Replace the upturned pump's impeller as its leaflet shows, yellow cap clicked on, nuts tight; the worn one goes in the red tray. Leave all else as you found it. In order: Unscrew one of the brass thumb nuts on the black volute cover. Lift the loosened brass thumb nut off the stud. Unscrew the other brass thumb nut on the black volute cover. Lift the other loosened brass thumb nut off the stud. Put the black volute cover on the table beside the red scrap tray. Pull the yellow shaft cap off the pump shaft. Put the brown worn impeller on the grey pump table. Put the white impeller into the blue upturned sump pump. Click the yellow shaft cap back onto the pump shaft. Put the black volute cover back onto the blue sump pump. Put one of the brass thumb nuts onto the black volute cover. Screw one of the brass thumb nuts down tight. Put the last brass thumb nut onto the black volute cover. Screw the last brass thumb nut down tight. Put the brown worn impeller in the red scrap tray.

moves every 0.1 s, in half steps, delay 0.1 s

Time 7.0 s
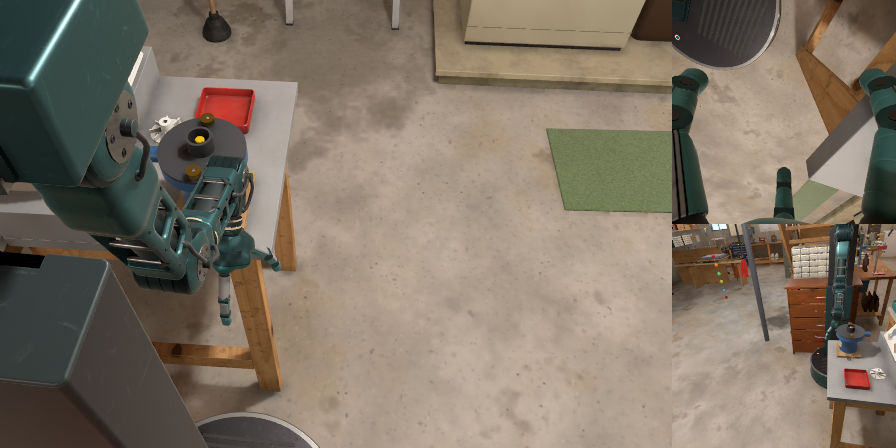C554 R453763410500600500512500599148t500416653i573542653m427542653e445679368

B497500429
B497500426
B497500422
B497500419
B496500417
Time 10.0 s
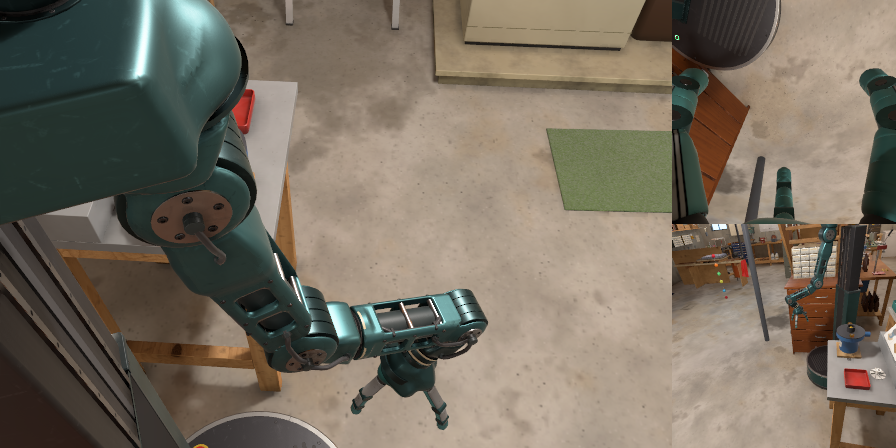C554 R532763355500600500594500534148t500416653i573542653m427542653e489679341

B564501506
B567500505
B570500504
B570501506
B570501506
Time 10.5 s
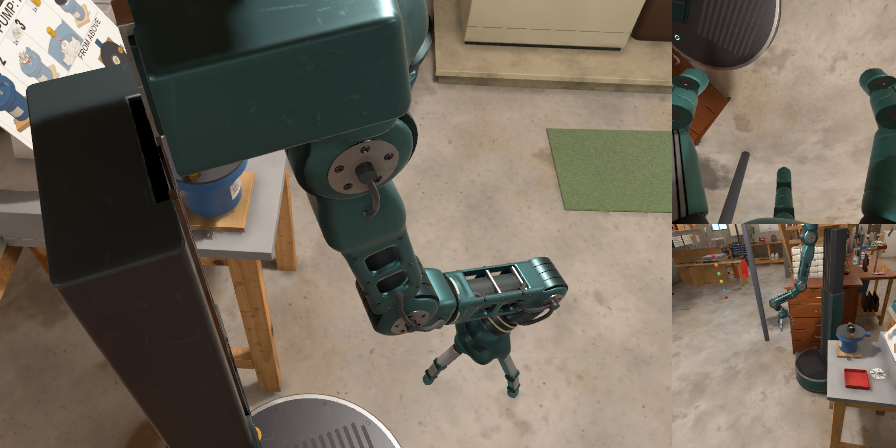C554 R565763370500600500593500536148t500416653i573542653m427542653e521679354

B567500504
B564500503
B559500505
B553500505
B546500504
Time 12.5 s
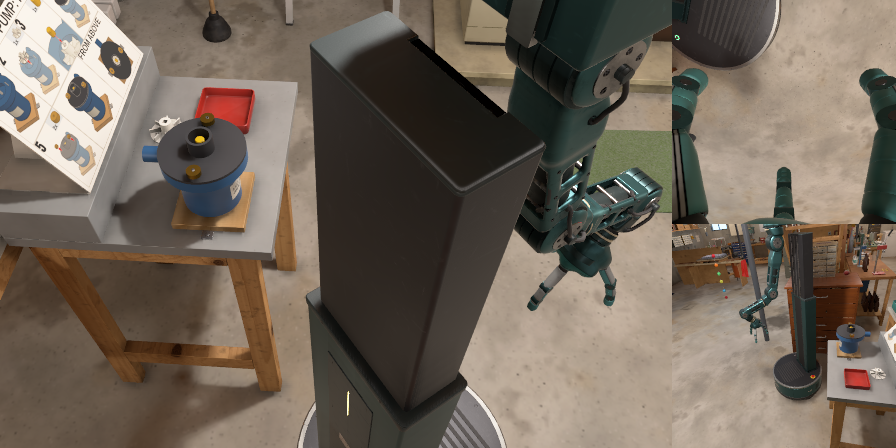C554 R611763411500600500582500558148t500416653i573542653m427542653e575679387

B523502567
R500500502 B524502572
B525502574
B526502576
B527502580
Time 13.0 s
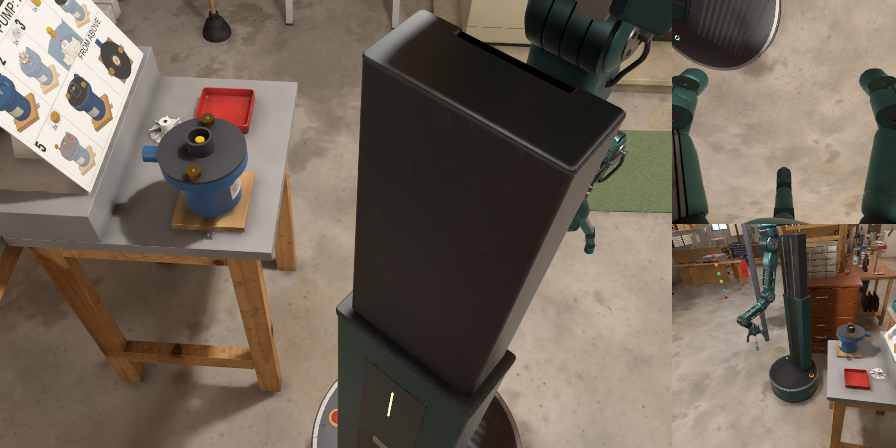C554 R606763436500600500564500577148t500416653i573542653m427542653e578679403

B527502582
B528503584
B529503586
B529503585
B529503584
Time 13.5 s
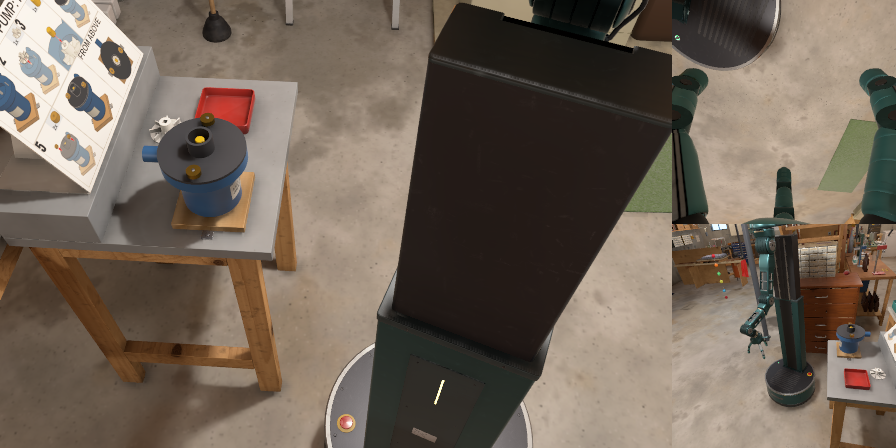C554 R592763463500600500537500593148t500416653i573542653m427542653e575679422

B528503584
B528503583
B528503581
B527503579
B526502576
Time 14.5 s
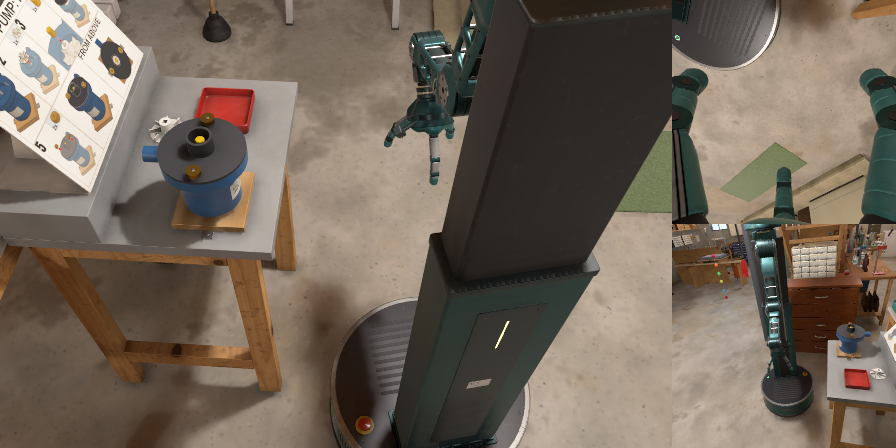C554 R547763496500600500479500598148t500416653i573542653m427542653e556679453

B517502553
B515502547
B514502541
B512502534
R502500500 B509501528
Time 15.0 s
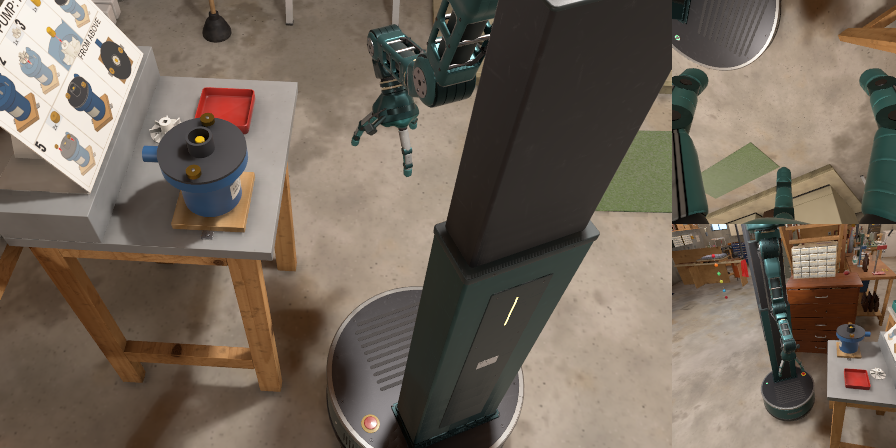C554 R530763501500600500462500593148t500416653i573542653m427542653e546679460

B507501522
B505501517
B502501510
hold
hold
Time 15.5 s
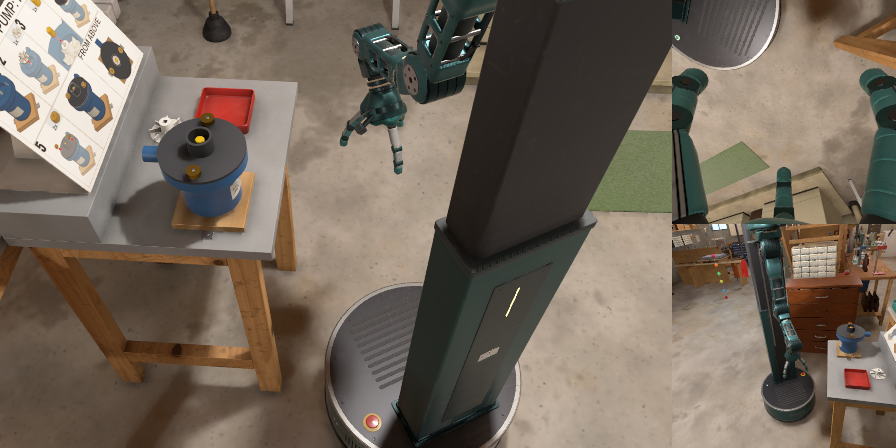C554 R525764502500600500457500590148t500416653i573542653m427542653e542679462

R475494502505478505500t500505500i496498500m504498500 B500500500
R451490504509454509500t500510500i491495500m509495500
R437486504511438510500t500511500i490494500m510494500
R431480501511434510500t500509500i491495500m509495500
R429474499511434510500t500506500i497498500m503498500
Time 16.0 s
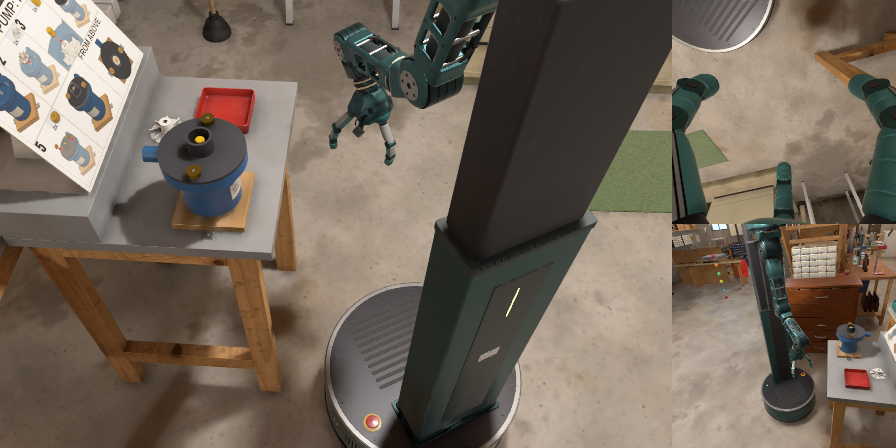C554 R515761503493600505429492570129t500427653i563536653m437536653e540679460

R429470499511432510500t500501500
R429466499509432507500t500506502i485491501m515491501
R427460499507432505500t500497500i499499500m501499500
R423454500507432505500t500501500i498499500m502499500
R419448499505432505500t500499499i506503499m494503499
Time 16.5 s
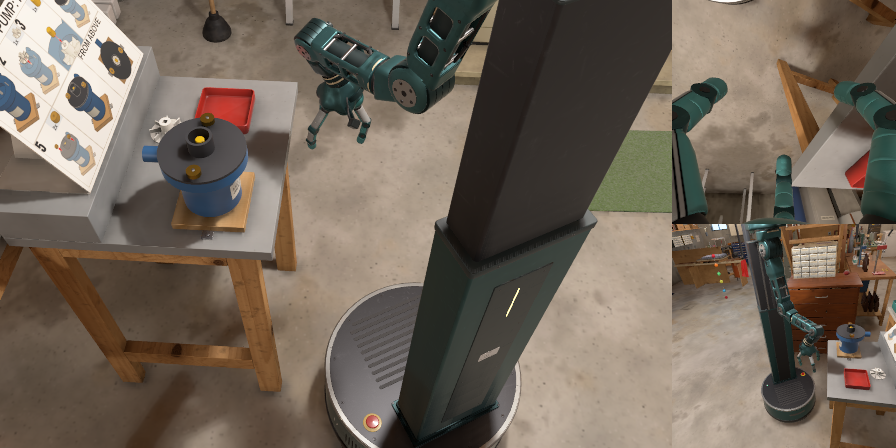C554 R495752502483598505403482514114t500431654i555532654m445532654e536679458

R417440497506432503500t500501499
R416434495506432501500
R414428493506432499500
R415424489504432499500
R414422480505434497500
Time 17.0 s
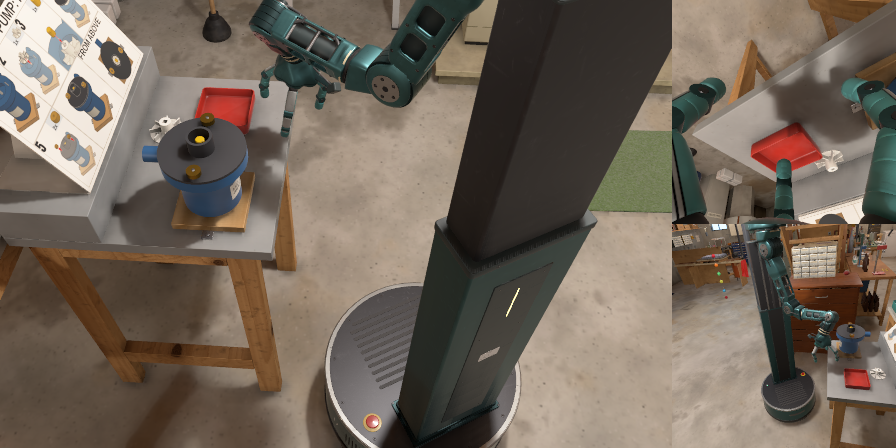C554 R473734501481598499414483453119t500432653i559534653m441534653e526677459

R415420472505436495500
R419420461505436493500
R423426449505440493500
R425434434506444491500
R431444422506448491500
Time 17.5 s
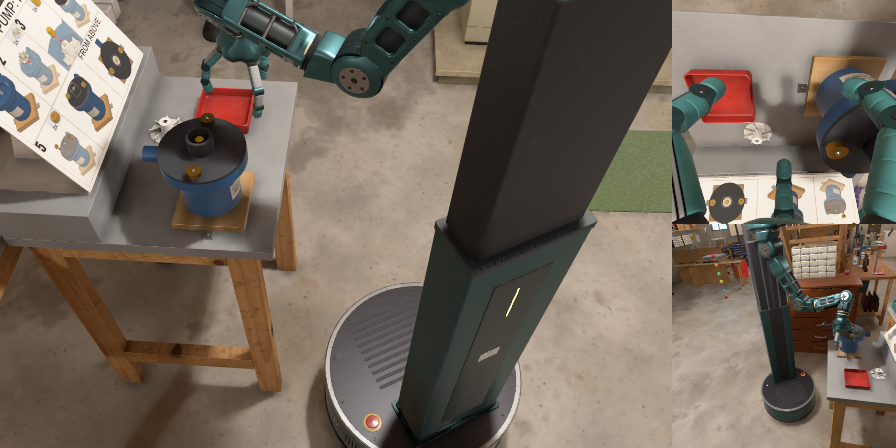C554 R451714491489599494454490412120t500432652i559534653m441534653e511671458

R439460413506456491500
R445472410507466491500
R457482416507476493500
R470490433507484495500
R486496461
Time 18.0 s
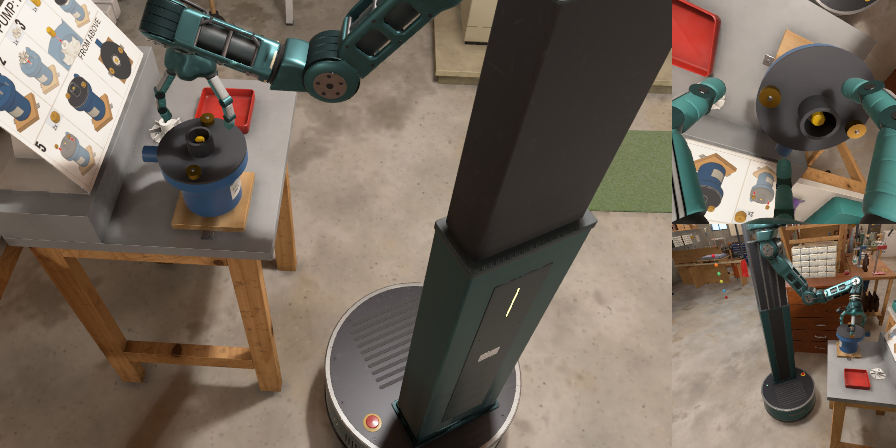C554 R437705468499600499484499401120t500432652i559534653m441534653e499664448

R496498489500498500500
hold
hold
hold
R500514498
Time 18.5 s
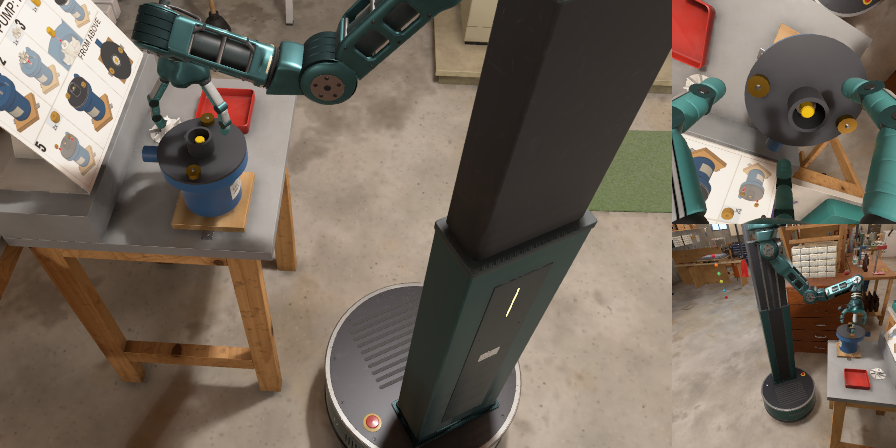C554 R436705466500600500486500401120t500432652i559534653m441534653e497663446

R499528496
R501540494
R501546496
R500542498
R503532496
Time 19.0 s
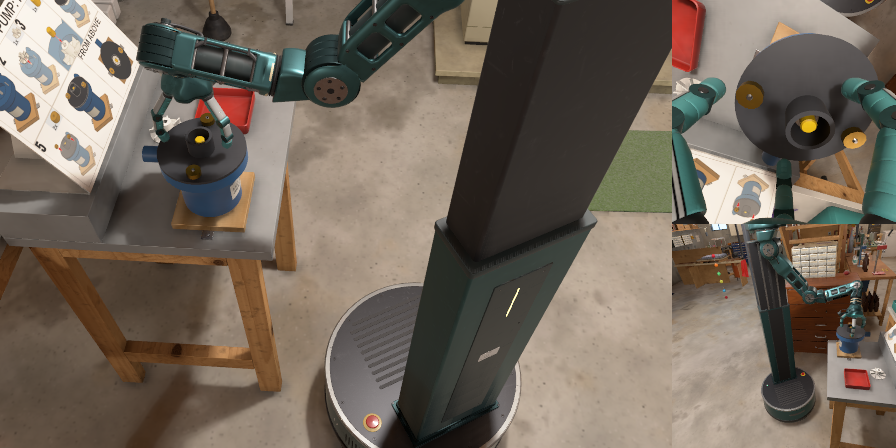C554 R436714465500600500486500401120t500432652i559534653m441534653e499664445

R517516484
R526506474
R505500483
R476498496
R458498497
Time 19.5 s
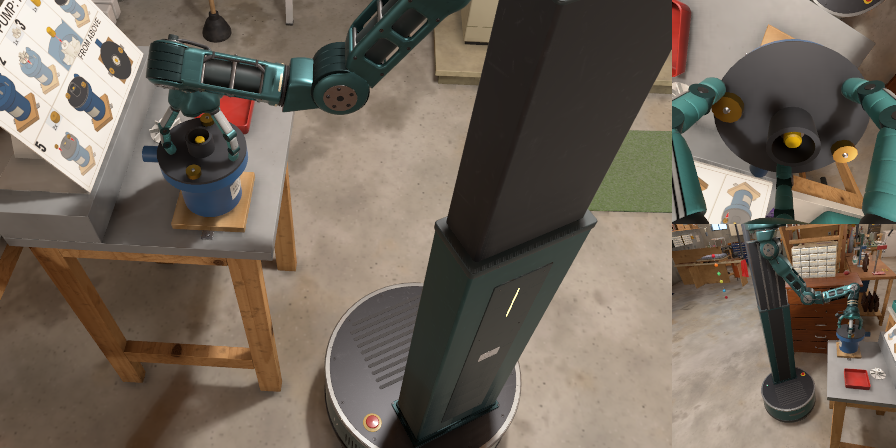C554 R438717461500600500486500401120t500430652i559534653m441534653e502667444

R452498486
R464500460t500506501
R485500441t500508501
R528498450t500510502
R562498477t500507501
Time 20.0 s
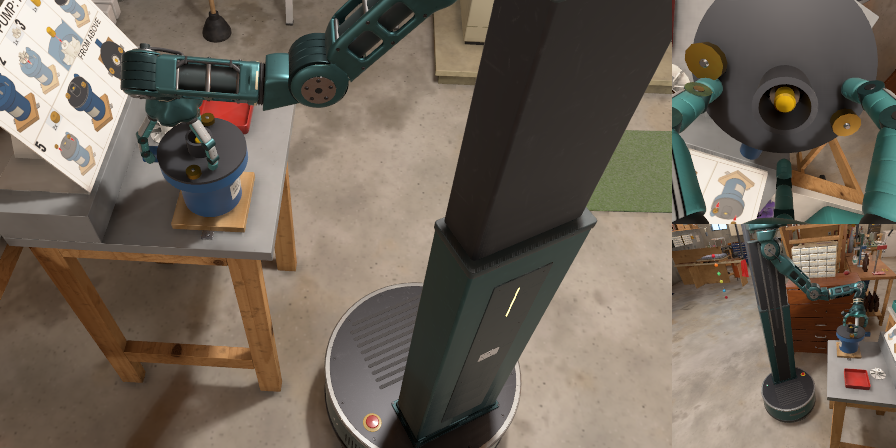C554 R430717454500600500487500401120t500431652i559534653m441534653e494660441

R553498521t500500499
R522500552t500497500
R490502553t500497500
R466502535
R450498510t500496500
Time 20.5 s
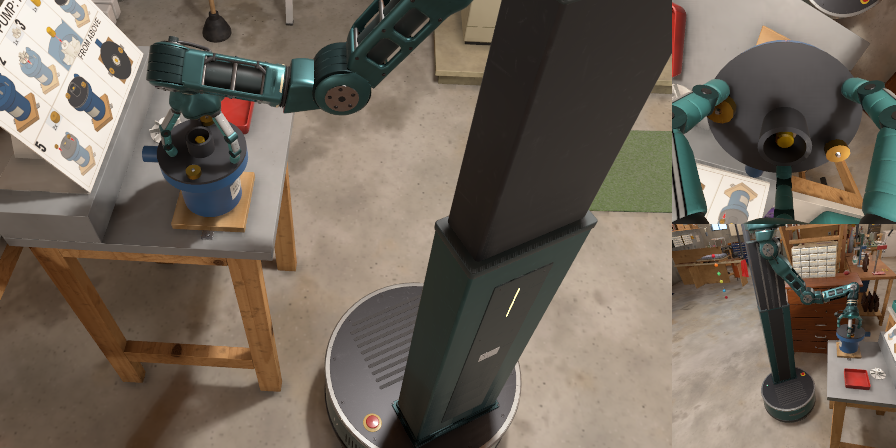C554 R439717460501600500485500401119t500432653i559534653m441534653e502666443

R450498486
R464498458t500504500
R487498441
R528500450t500509501
R560500477t500508501
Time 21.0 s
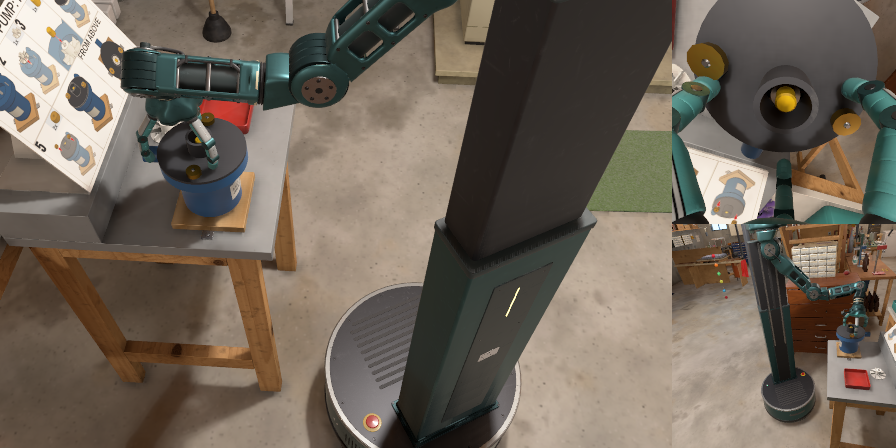C554 R430717454500600500487500401121t500429652i559534653m441534653e494660441

R558500517
R525498548t500499500
R492502551
R466502537
R449500512t500494500
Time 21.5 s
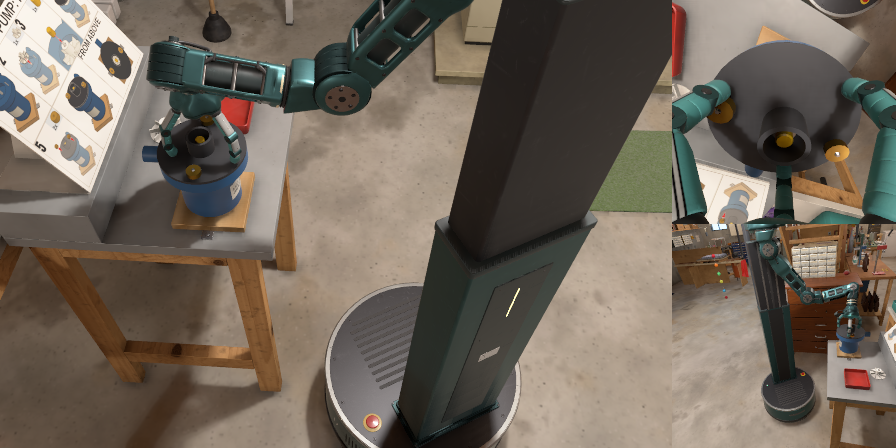C554 R439717460501600500485500401118t500433653i559534653m441534653e502666443

R448498486
R464498458t500503501
R489498442t500505501
R530500450t500507501
R561500475t500507501
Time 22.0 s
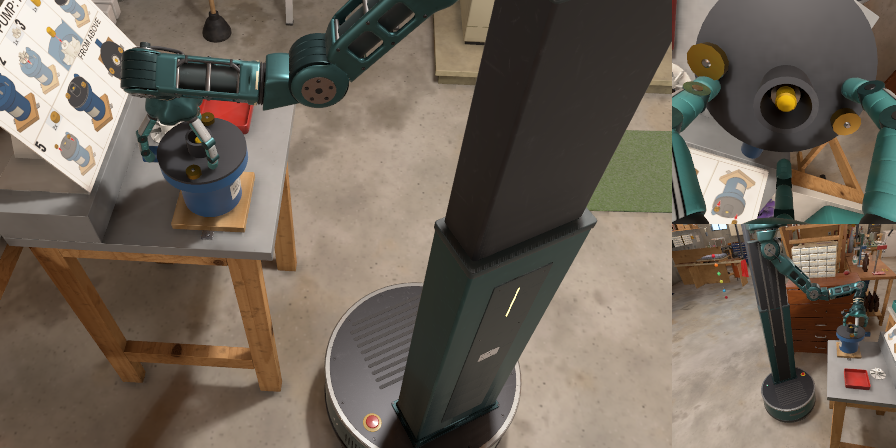C554 R430717454500600500487500401121t500429653i559534653m441534653e494661441

R556500517t500503500
R525498548t500500499
R492502551
R468502537t500493500
R449500512t500493500
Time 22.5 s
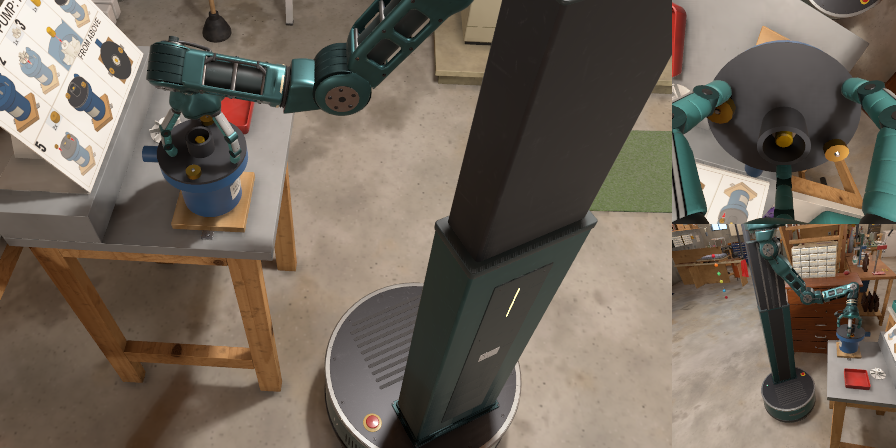C554 R439717460501600500485500401118t500434652i559534653m441534653e502666443

R447498492
R460500494
R481498507t500504501
R517498519t500503500
R543498523
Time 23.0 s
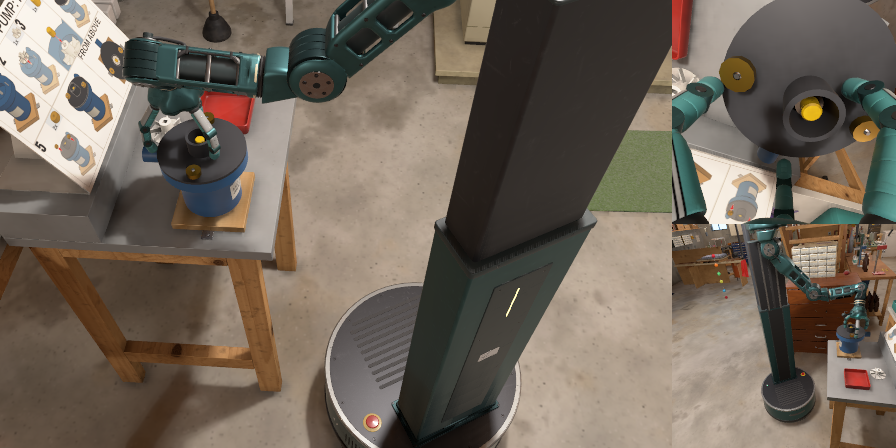C554 R430716462500600500486500401121t500430653i559534653m441534653e493660444

R536500516
R513500506
hold
hold
hold
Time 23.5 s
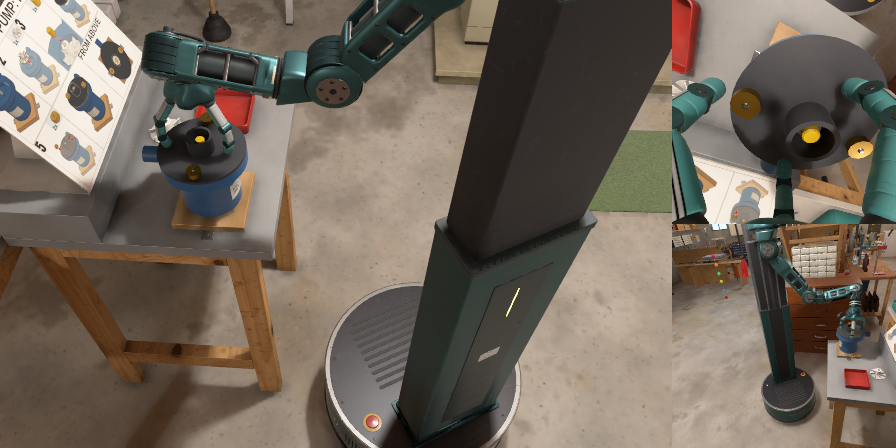C554 R436717465500600500486500401120t500431652i559534653m441534653e499665445

hold
R519498485
R529498472
R507500481
R474500498
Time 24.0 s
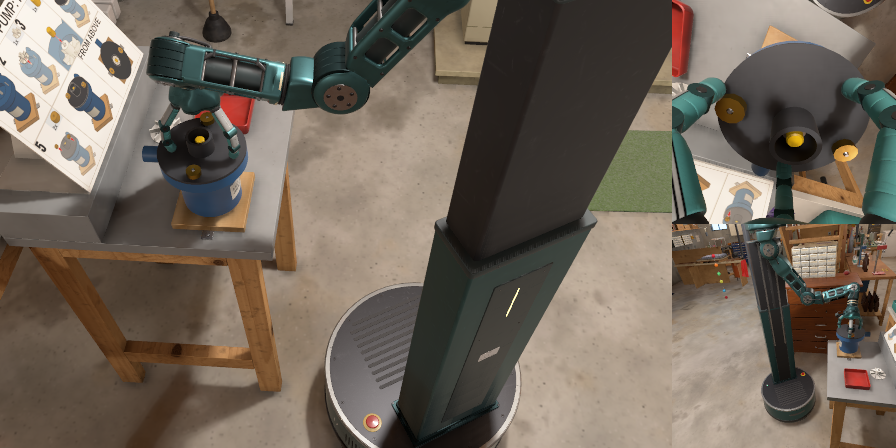C554 R439716461500600500486500401120t500431652i559534653m441534653e502667444

R456500499
R454500485
R466498460t500506501
R487498443
R528500450t500510502
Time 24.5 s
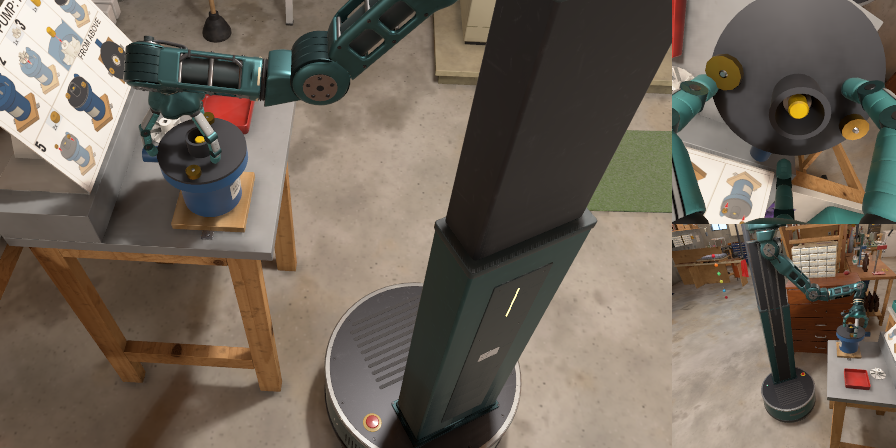C554 R430716457500600500487500401123t500426651i559534653m441534653e494661443

R561500475t500508501
R554498519t500501500
R524498550t500497500
R490502553
R466502537
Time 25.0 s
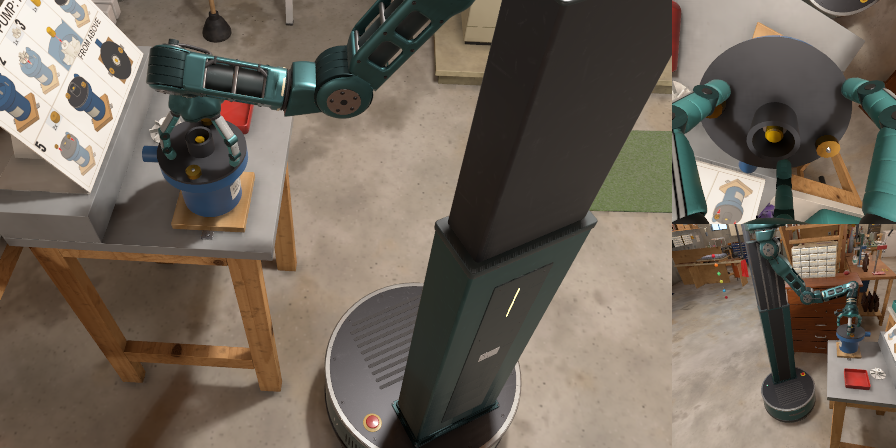C554 R440716458500600500486500401117t500436653i559534653m441534653e502667442

R452500511t500496499
R450500486
R464498458
R487498441t500506501
R530498450t500508501
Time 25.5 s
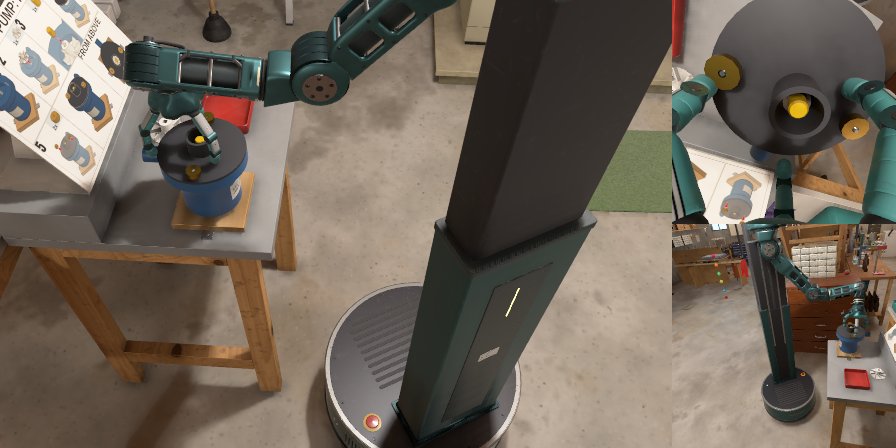C554 R430716457500600500486500401124t500425651i559534653m441534653e494661443

R563498475t500508501
R556500517
R523500548t500499500
R492502551
R468502537t500493500
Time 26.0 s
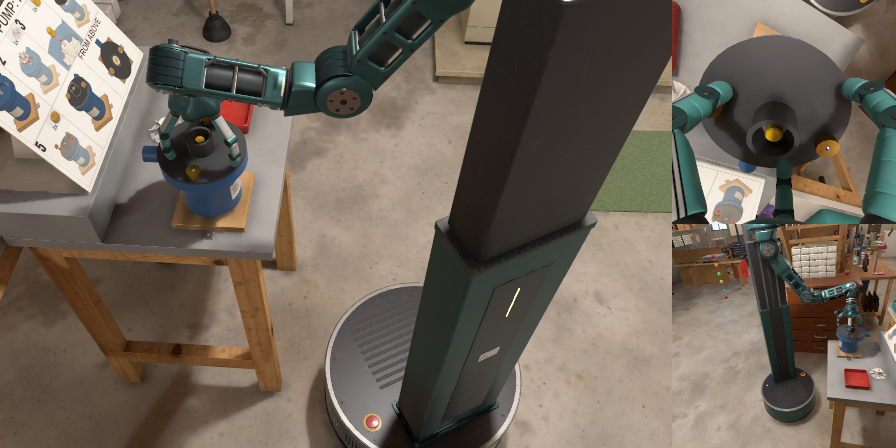C554 R440716458500600500486500401116t500438653i559534653m441534653e502667442

R449500512t500493500
R447500488t500499500
R464500458
R489498442t500505501
R528498450t500508501
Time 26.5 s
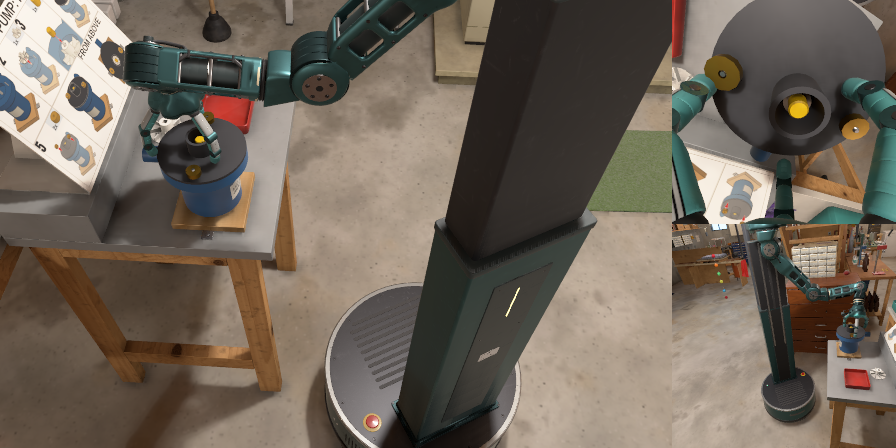C554 R430716457500600500486500401124t500424651i559534653m441534653e494661443

R561498475t500509501
R558502517
R527500547t500501500
R492500549t500498500
R468502537
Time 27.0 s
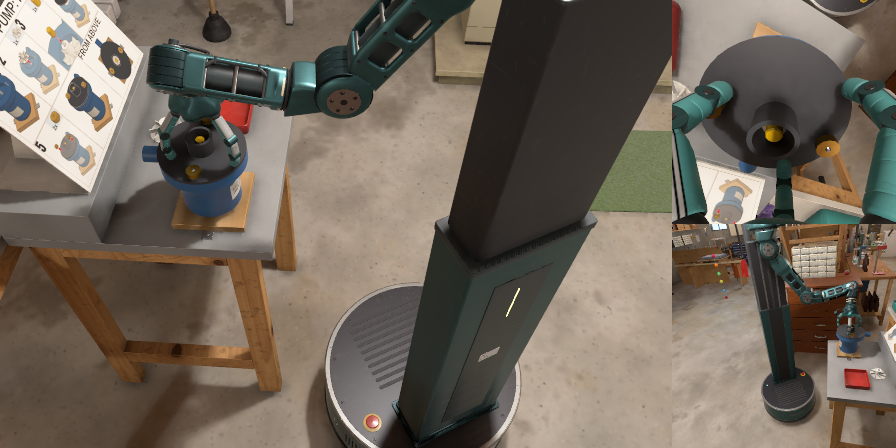C554 R440716458500600500486500401115t500438653i559534653m441534653e502667442

R449500514t500493500
R446500494t500498500
R463500492t500502500
R483498505t500503500
R517498519
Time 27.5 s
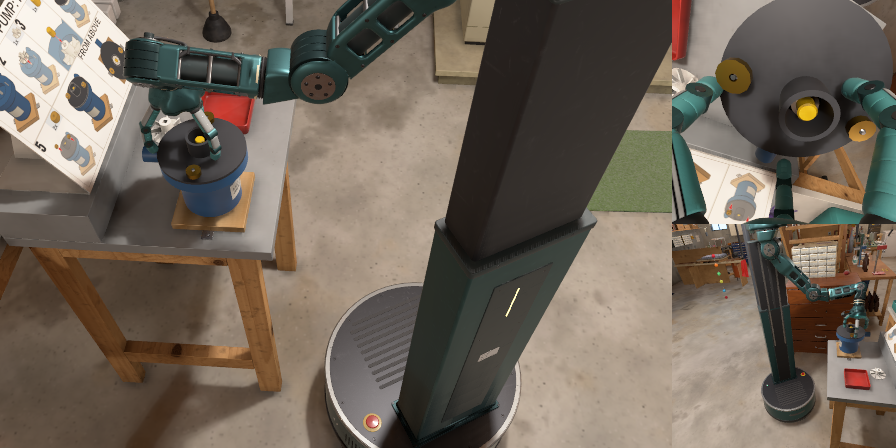C554 R430716461500600500486500401121t500430652i559534653m441534653e494661444

R543498523t500502500
R536500516t500501500
R513500506
hold
hold
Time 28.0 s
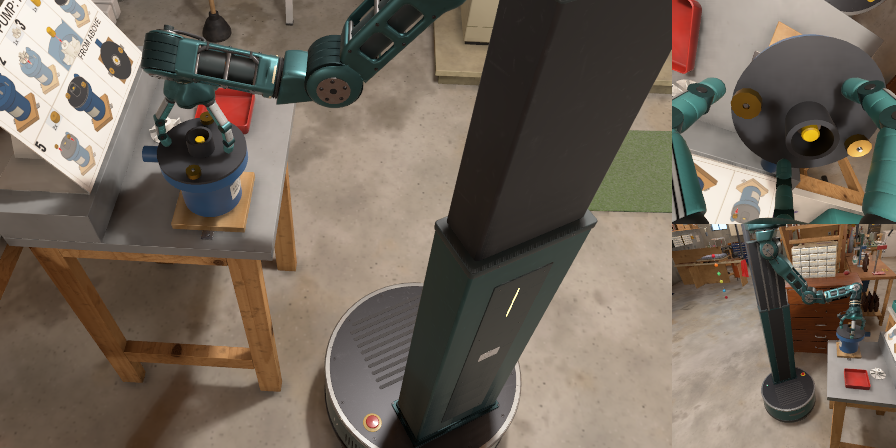C554 R436716465500600500486500401120t500431652i559534653m441534653e499665445

hold
hold
R502496502
R500494502
R500490500
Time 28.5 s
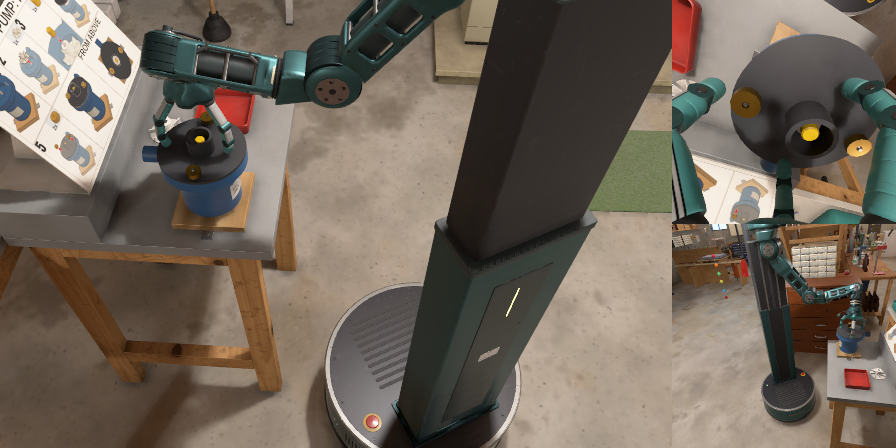C554 R436716465500600500486500401120t500431652i559534653m441534653e499665445

R500488498
R500488500
R500486500t500503500i498499500m502499500
R500486500t500509500i493496500m507496500
R500488500t500512500i490494500m510494500
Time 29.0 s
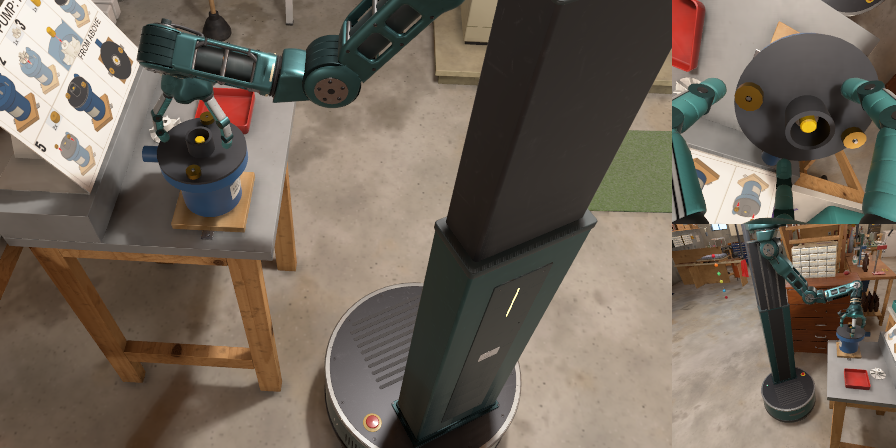C554 R436712465500600500486500401117t500433652i558533653m442533653e499664445

R500488502i490494500m510494500
R500490502t500506500i490494500m510494500
R501492504t500504500i490494500m510494500
R501494508t500505500i490494500m510494500
R502494511t500506500i490494500m510494500
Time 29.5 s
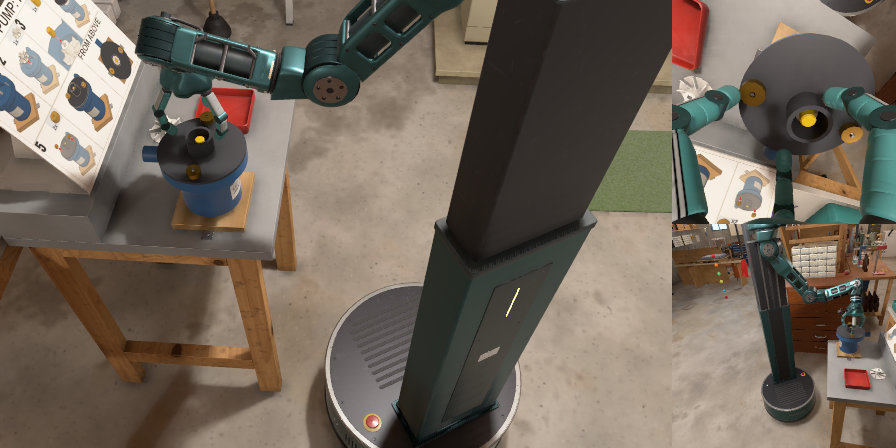C554 R436710465500600500486500401084t500446652i542524653m458524653e498664446

R502496512t500509500i489494500m511494500
R502498514t500512500i489494500m511494500
R501498516t500512500i495497500m505497500
R501500518t500512500i495497500m505497500
R501502518t500501500i497498499m503498499
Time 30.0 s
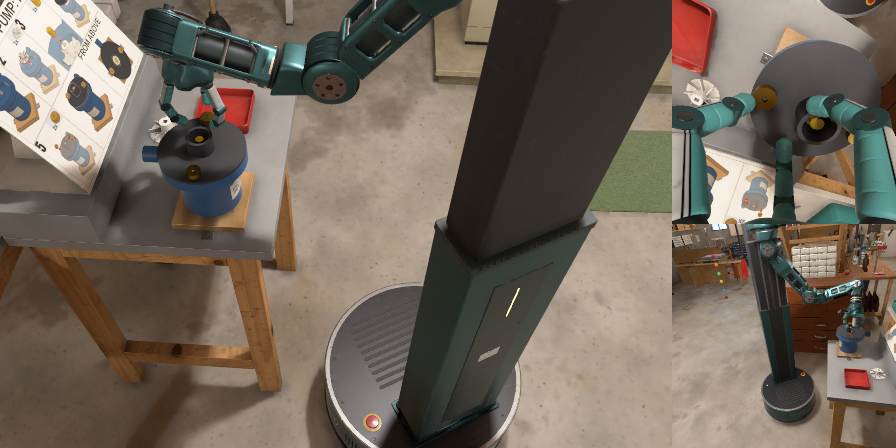C554 R436709469500600500486500401054t500462652i529517653m471517653e498664447

R503502517t500505498i489493496m512493496
R504502515500502500500t500504500i499499500m501499500
R502504512t500504501
R502506512t500502501
R502506511t500502500
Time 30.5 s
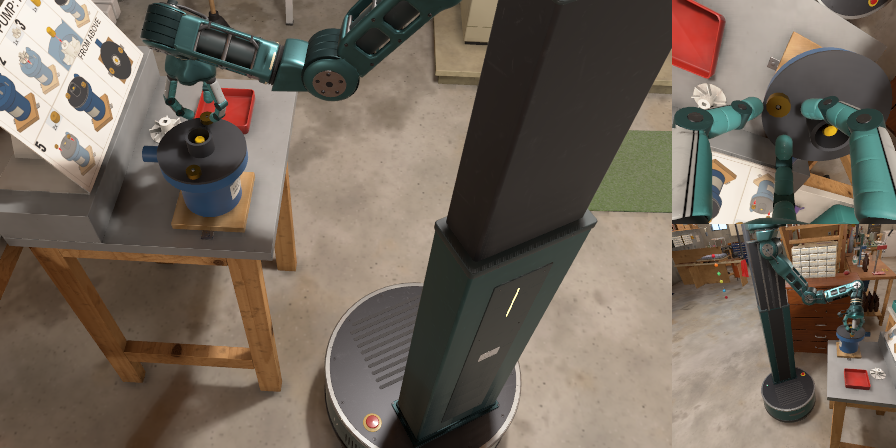C554 R437710473500600500486500401043t500468652i525514652m475514652e499664449

R503508509
R501508506t500501500
R501510504500498500500
R500510500
R500512500
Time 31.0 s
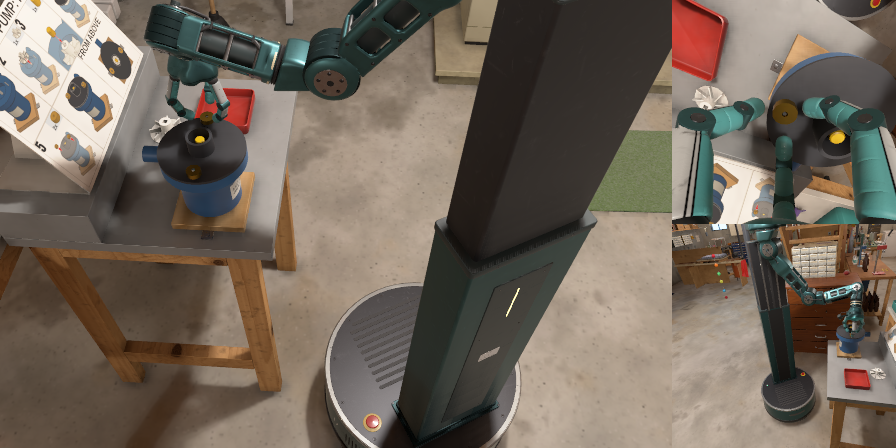C554 R437712475500600500486500401043t500470652i526515653m474515652e499665450

R500510500
R500510500
R500510500
R500510500
R502508500
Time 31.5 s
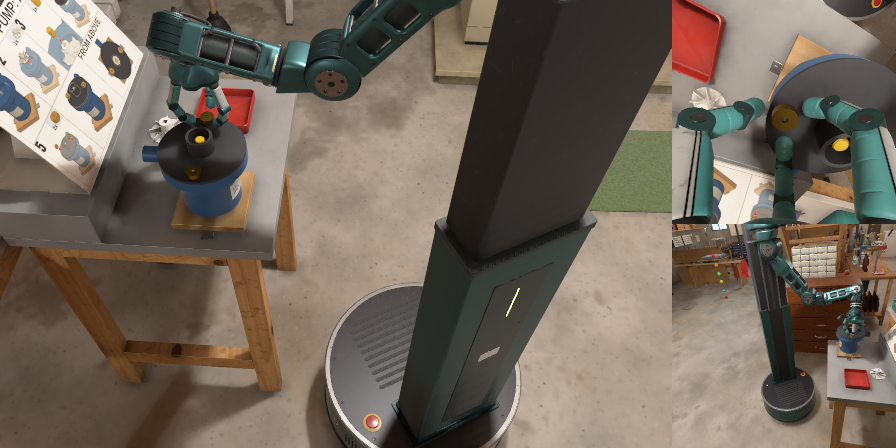C554 R437715475500600500486500401043t500470652i526515653m474515652e500665450

R500506500
R500504500
R500502500
hold
Rt500505500i496497500m504497500
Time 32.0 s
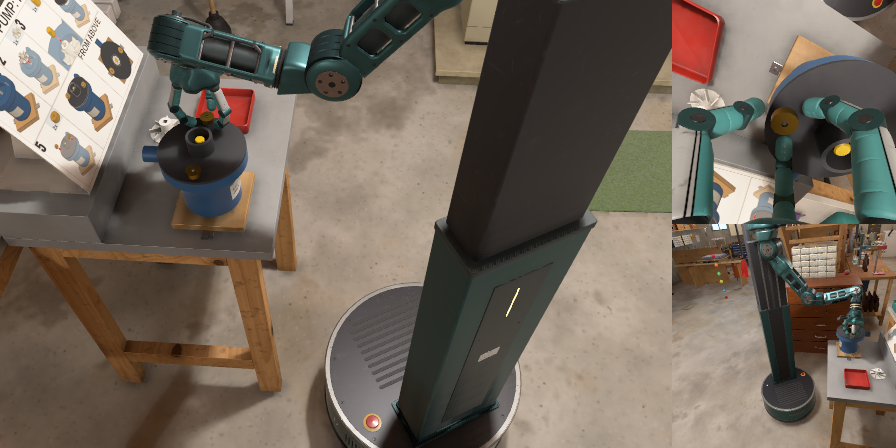C554 R437716475500600500486500401043t500470652i526515653m474515652e500665450

hold
Rt500505500i495497500m505497500
Rt500505500i495497500m505497500
Rt500505500i495497500m505497500
Rt500505500i495497500m505497500
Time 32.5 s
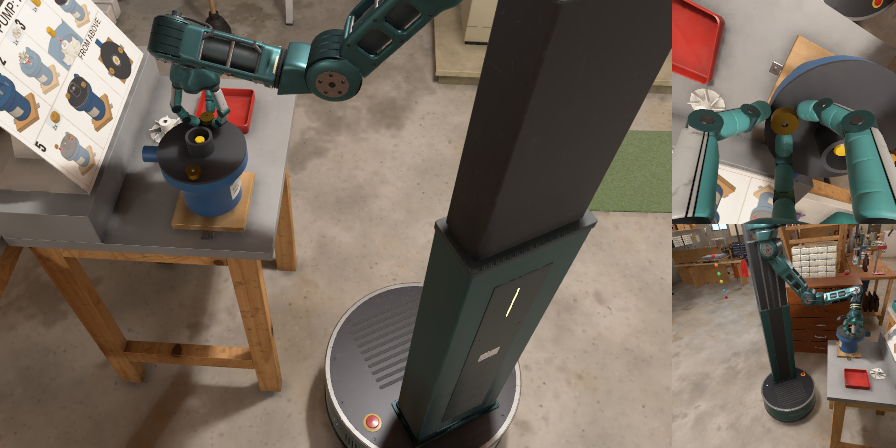C554 R437716475500600500486500401029t500477652i520511653m480511653e500665450

Rt500505500i495497500m505497500
Rt500501500i498499499m502499499
Rt500506497i491495495m509495495
Rt500513494i483490490m517490490
Rt500517491i477487486m523487486
R500500500
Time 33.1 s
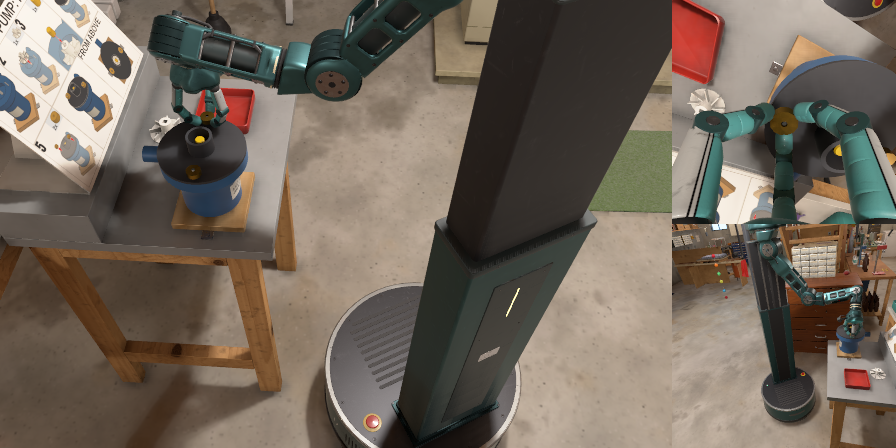C554 R437716475500600500486500401022t500481652i517510652m483510652e500665450

R500500500500488500500i479488487
R500498500500466500500
R502494500500462500500
R502486500500478500500
R500480500
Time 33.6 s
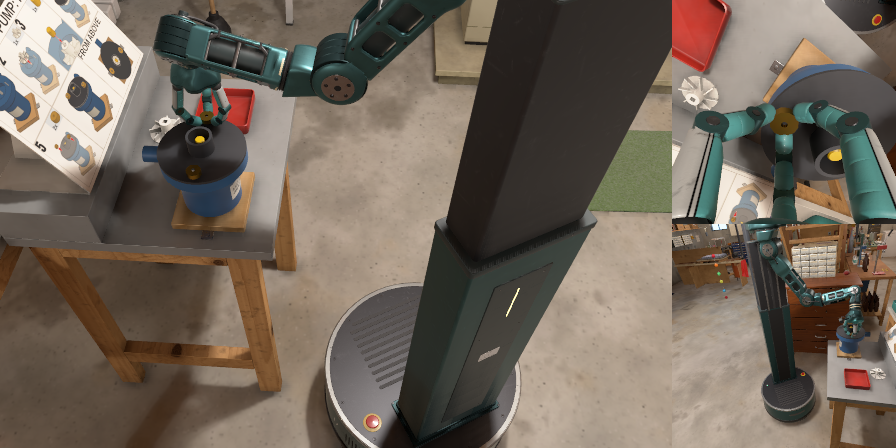C554 R437716475500600500505500400021t500482652i516510652m483510652e503667450

R500478500
R500482500
hold
hold
hold
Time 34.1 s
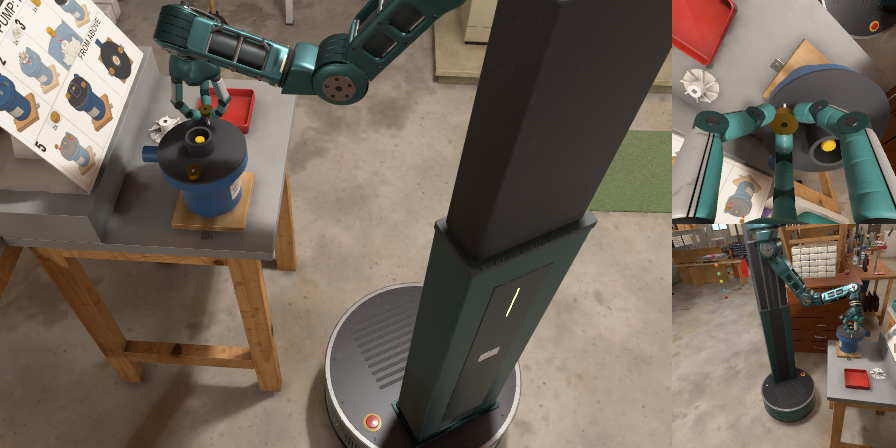C554 R437712475500600500507500400021t500482652i516509652m483510652e503667450

R501482494500496500500
R506468485500492500500
R517466466500486500500
R527476447500480500500
R537490431500474500500
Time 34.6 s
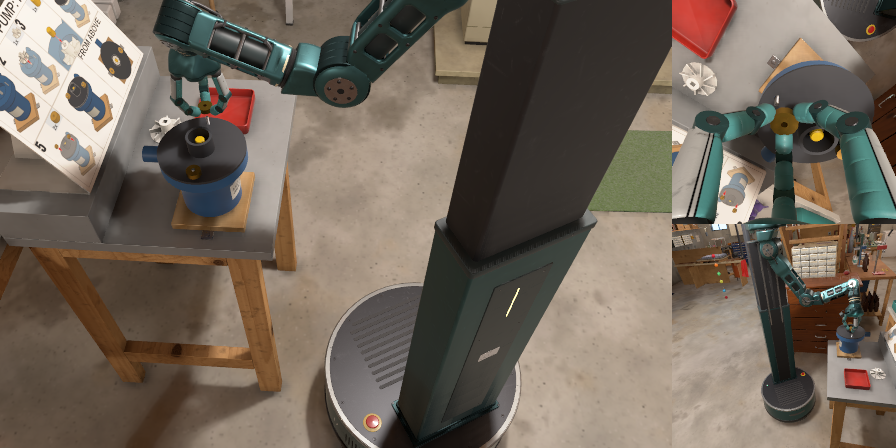C554 R438707471500600500513500401021t500482652i516509652m483510652e504668448

R544502424500470500500
R545518432500472500500
R537532447500478500500
R523542467498484500500
R513544484498488500500
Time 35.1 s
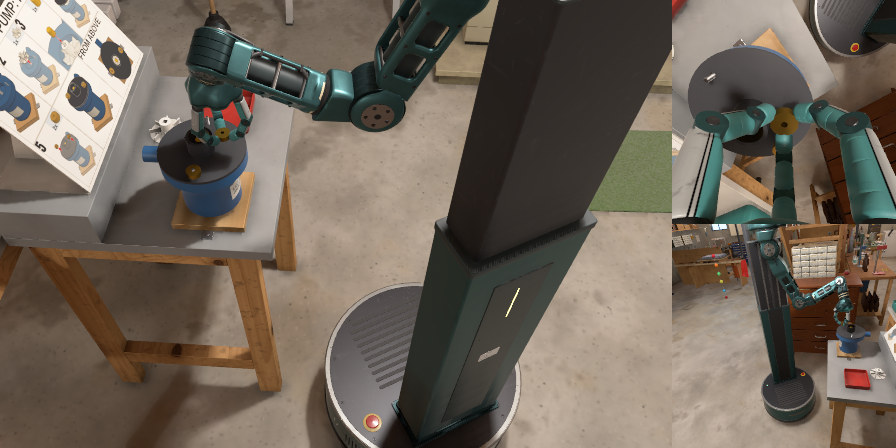C554 R449709454500600501536501407021t500482652i516509652m483510652e517675442

R505538495
R500526498t500512494i484491491m517491491
R500514500t500504498i494497497m506497497
R500506500t500499500i501500500m499500500
Rt500499500
